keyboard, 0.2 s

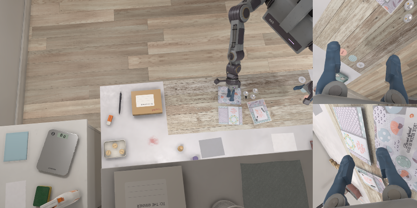R 436 1261 396, 6 70 -71, -6 71 70, 35. L 738 1083 353, 0 100 0, -58 0 81, 72. Base. Camera 1318, 0 96 27, 100 0 0

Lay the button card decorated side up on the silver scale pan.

R> d1 f14
